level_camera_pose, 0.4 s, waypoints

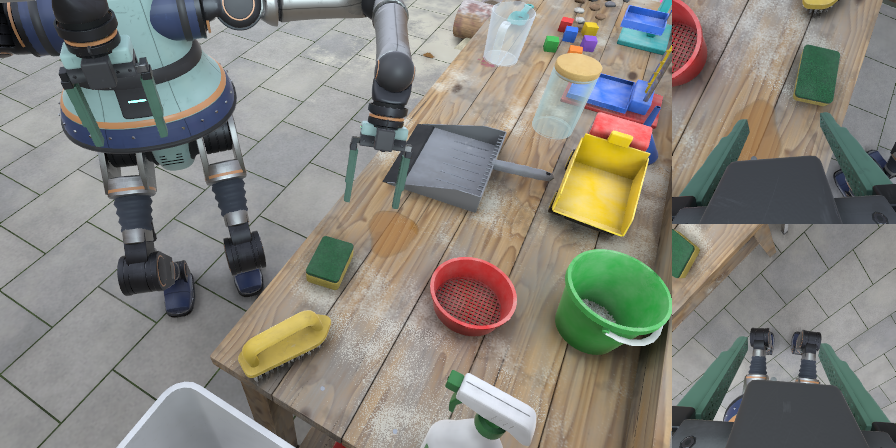R -301 432 559, 0 100 0, -97 0 -25, 80. L 73 624 614, -14 87 -47, -99 -11 8, 80. Camera 731, 1 75 66, 100 -1 0
R425608390500600500403500475080 L518656404486587453401489508080

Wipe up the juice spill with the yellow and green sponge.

L500660388477577441407499536080
